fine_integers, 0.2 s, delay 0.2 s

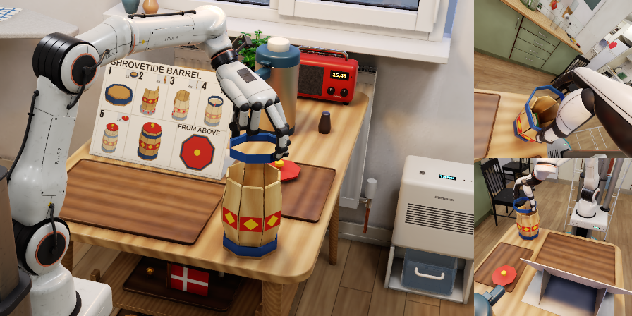R 490 -350 1016, -6 -8 -100, -48 -87 10, 126, tips 21 -7 176, 33 140 178, 9 141 178, -14 62 80, -31 59 72. Base. Camera -979 -695 1772, 85 23 -47, 28 -96 4
49019,-34985,101575,29542,-7647,-603,12607,2077,-681,17645,3350,14039,17803,910,14072,17818,-1413,6151,7966,-3100,5902,7198,0,0,0

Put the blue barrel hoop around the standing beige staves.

46493,-35104,99808,29344,-8539,-1069,11136,2132,1338,17946,3265,12955,17988,908,13183,17837,-1432,6187,7939,-3043,5901,7197,-3,1,-1
